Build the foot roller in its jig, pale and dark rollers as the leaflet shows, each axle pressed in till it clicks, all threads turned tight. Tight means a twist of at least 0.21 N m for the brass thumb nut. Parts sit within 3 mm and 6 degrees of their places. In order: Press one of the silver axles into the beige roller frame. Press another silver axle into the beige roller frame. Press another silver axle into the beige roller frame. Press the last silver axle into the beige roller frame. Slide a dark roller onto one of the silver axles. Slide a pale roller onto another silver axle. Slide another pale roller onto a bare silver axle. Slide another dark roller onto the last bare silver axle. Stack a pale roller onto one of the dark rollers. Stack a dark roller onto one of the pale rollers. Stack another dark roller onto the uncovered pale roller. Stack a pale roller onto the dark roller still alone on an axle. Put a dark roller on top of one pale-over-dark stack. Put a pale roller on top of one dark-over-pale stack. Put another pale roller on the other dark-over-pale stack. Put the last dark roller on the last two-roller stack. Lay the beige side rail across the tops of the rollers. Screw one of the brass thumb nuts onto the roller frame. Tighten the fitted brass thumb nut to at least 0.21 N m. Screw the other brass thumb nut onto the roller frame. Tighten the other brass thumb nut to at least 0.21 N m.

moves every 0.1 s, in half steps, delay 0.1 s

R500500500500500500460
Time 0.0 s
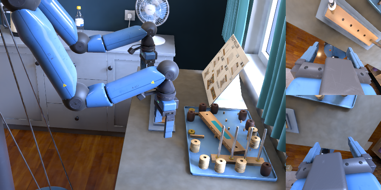C528 R525667505500600500528500404094e449632497 L512667621500600500528500404094e435622606

R497496495500502498460 L488502498
R490488486501506492460 L468504496500498500500
R482478474504512487500 L443508492
R476470465505516483500 L419512489500498500500
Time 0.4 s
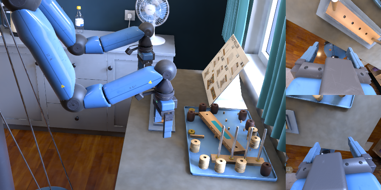C528 R524666503504600501525500403089e447632496 L508668621500600500529500404094e432624605

R471466458504520480460 L404516489500496500500
R470462454504522478461 L399518488500496500500
R470462452502522476500 L396518489500496500500
R470462452500522476500 L398520490
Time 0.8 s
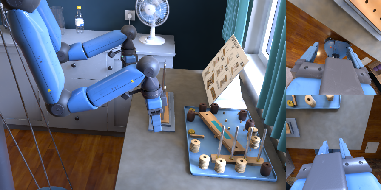C528 R518658494520598502510500400031e436636493 L486672618500600500531500405094e414633602

R470462452500522476500 L398520490500496502500
R473460450500522476500 L398518491
R472462452498520477500 L398516490500498502500
R472464454498520479500 L396516489500496502500
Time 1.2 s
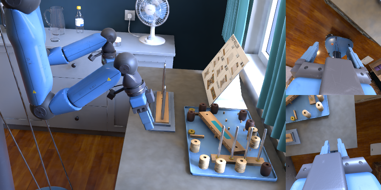C528 R511649483538592498493500400028e423638492 L464676616500600500534500406094e392638598

R479472462497516481500 L396516489
R485480473498512487500 L398514490500498500500
R490488486499508494500 L400514490500496500500
L406512489
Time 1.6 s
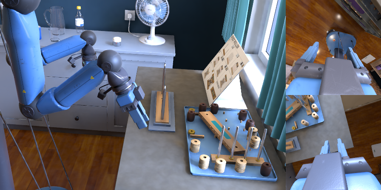C528 R506643476549587491482500402028e414639493 L438680614500600500537500407094e364636589

L423510490
R502500500 L444508494500498500500
L468504496
hold
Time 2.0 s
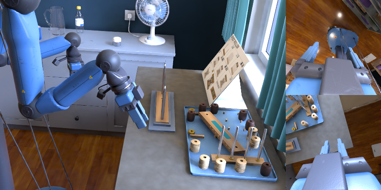C528 R506643475549587491481500402028e414639493 L425681613500600500538499407094e352632583

hold
hold
L500500500
B501500501
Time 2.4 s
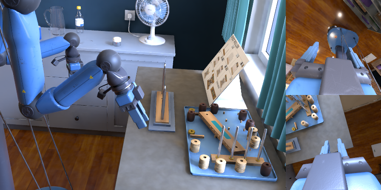C528 R507643476549587491481500402028e414639493 L425681613500600500538500407094e351632583

B505500506
B512501514
B519502524
B526503532
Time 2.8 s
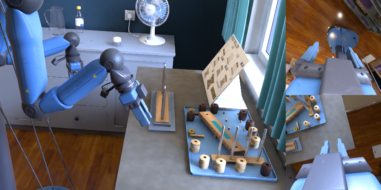C528 R511643480549587493484501401028e417639494 L425681615501600500540500409094e353632583

B532503538
B537504543
B539504547
B539504548
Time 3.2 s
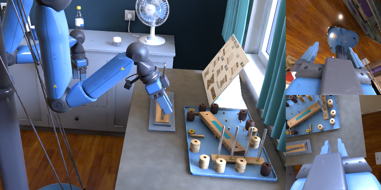C528 R531643503550587499497500400028e434639504 L430681626500600500551500414094e360632585

B537504546
B534504542
B530504537
B525503531
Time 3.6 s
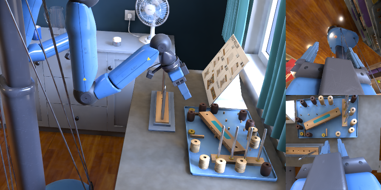C528 R551644534549587506512500401028e458639522 L432681640500600500564500423094e371632589

B518502523
B511501514
hold
hold
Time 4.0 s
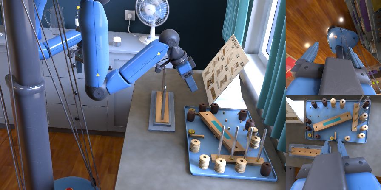C528 R557644545549587508516500401028e463639528 L433681645500600499567499426094e374632591

R508506479500504500500 B500500500
R521516461500506500500
R537528445500510500500
R551536430500514500500
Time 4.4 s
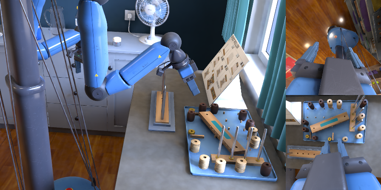C528 R559646538549587507513500401028e464639528 L432681644501600500567500426094e373632591

R553540418500516500500
R553540410499518497500
R552538412499518497500
R548536419498516499500
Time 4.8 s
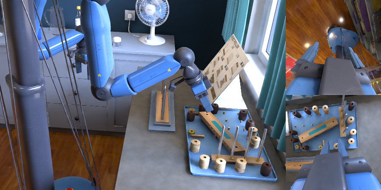C528 R571655520550587501501500400028e469638528 L432681645500600500567500426094e374632591

R537528438498512499500
R526518460498508499500
R514508480
R503502495500502500500
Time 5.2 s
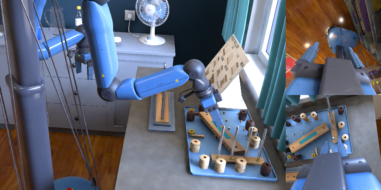C528 R578660508550587497493500400028e475638526 L432681645500600500567500426094e374632591

hold
hold
hold
R509512501
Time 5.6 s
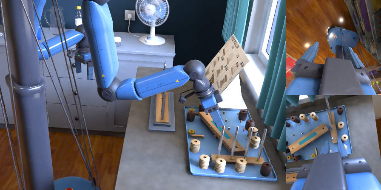C528 R578660508550587497493500400028e476638526 L432681645500600500567500426094e374632591

R516526500
R522534499
R523536500498500499472
R521534501
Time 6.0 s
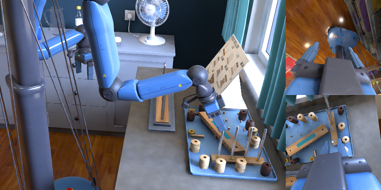C528 R583667508550586496493500400028e478638526 L432681645500600500567500426094e374632591

R516526500
R507514500
hold
hold
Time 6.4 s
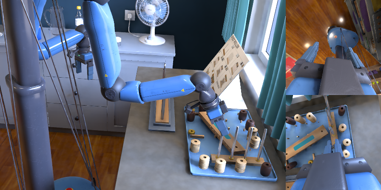C528 R585671508550586496493499400010e479637526 L432681645500600500567500426094e374632591

R500500500
hold
hold
R500480500
R499456502
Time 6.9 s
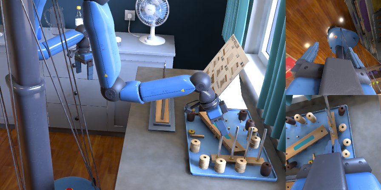C528 R585671508550586496493500400009e479637526 L432681645500600500567500426094e374632591

R496434507
R494424515
R488438528
R483466536
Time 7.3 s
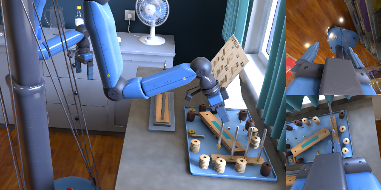C528 R584656510550586496493499400009e481637525 L432681645500600500567500426094e374632591

R480488542
R479496548
R472500567
R462502584
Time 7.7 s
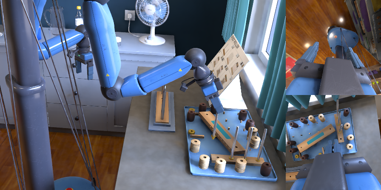C528 R578654523550586496493499400009e477638528 L432681645500600500567500426094e374632591

R458500594
R455500599
R455500599
R456502597
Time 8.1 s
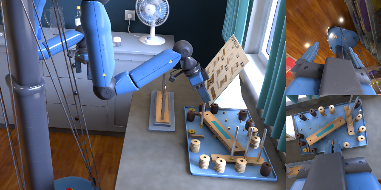C528 R570654542550586495492499400009e471638530 L432681645500600500567500426094e374632591

R456502597
R456502597
R455500599
R457500600
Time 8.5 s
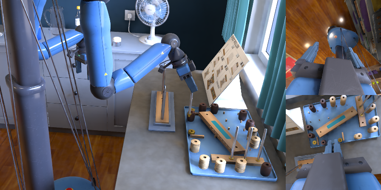C528 R561654564551586495492499400009e468639531 L432681645500600500567500426094e374632591

R458500598
R456502597
R455502599
R455500599
